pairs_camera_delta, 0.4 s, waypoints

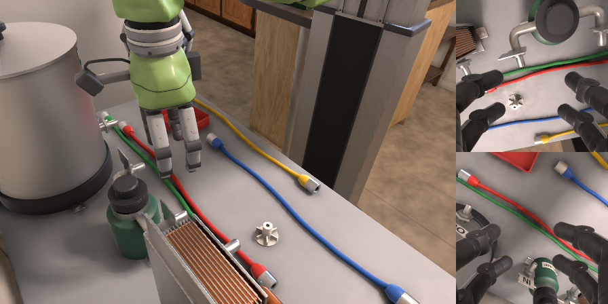R -125 -174 613, -1 76 65, 97 18 -19, 50, tips 18 -37 147, 18 29 147, -18 29 147, -18 -29 147. L -80 -3 460, 0 76 65, -37 -60 71, 58, tips 18 39 147, 18 -36 147, -18 -36 147, -18 36 147. Base. Camera 1275, 1 -76 -65

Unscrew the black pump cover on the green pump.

R: position x=+0 y=+9 z=-11 rotation rx=+0.2 ry=-8.5 rz=-7.3 grip=-19 thumb thumb_x=+0 thumb_y=+9 thumb_z=+0 index index_x=+0 index_y=-2 index_z=+0 middle middle_x=+0 middle_y=-2 middle_z=+0 ring ring_x=+0 ring_y=+2 ring_z=+0 | L: position x=-40 y=+7 z=+9 rotation rx=-0.3 ry=+6.5 rz=+6.0 grip=-2 thumb thumb_x=+0 thumb_y=-3 thumb_z=+0 index index_x=+0 index_y=+0 index_z=+0 middle middle_x=+0 middle_y=+0 middle_z=+0 ring ring_x=+0 ring_y=+0 ring_z=+0 | base forward=+0 left=+0 turn_left=+0.0
